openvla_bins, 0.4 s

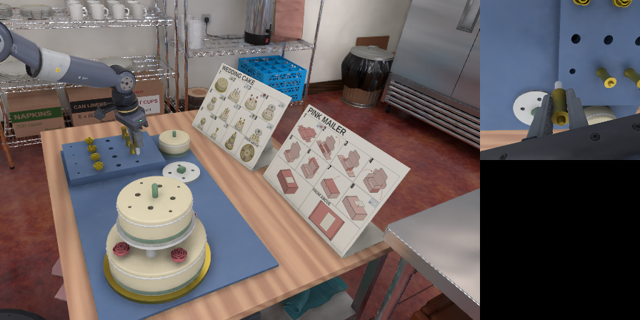R -333 -59 1157, 4 77 64, -73 -41 54, 20. Base. Camera 1502, 9 -84 -53

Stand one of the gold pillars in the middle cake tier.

160 132 60 126 155 145 0 128 128 128
